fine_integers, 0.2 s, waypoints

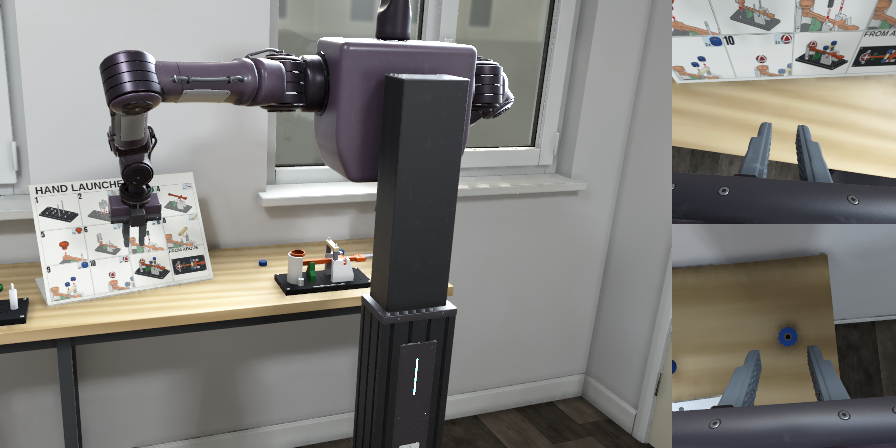R 587 -276 64, 42 0 -91, 0 -100 0, 44. L 341 499 172, 37 3 -93, 7 -100 0, 23. Base. Camera -1234 597 709, 89 -34 -30, -34 -94 5
58743,-27555,6418,30676,9,6759,4357,34122,49910,17196,-30675,-1123,-5920,2270,0,0,0

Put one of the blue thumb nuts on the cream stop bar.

59307,-28199,6170,30661,4,6796,4357,34067,49915,17207,-30675,-1125,-5926,2270,-2,-4,-5
